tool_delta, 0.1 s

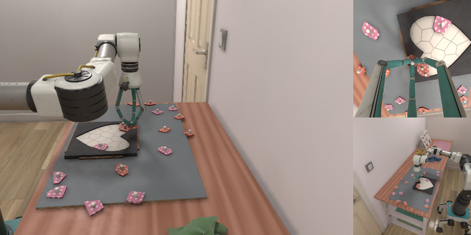R -153 464 949, 0 100 0, -82 0 57, 7, tips 0 -9 199, 9 6 199, -9 5 199. Base. Camera 535, 2 42 91, 100 -4 0

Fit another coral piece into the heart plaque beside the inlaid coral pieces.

R497572502500500537493t500509497i488492495m512492495
